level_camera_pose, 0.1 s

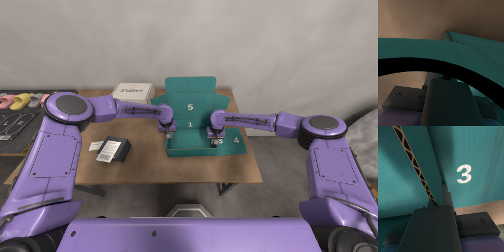R 143 656 372, 0 99 -11, 100 0 2, 7. L -118 647 419, 0 100 1, 100 0 4, 15. Base. Head 0 53. Camera 673, 0 79 61, 100 0 0
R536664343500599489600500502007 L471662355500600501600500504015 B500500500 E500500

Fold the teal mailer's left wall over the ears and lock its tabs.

R536668342500599488600500501005 L470663355500600501600500504007
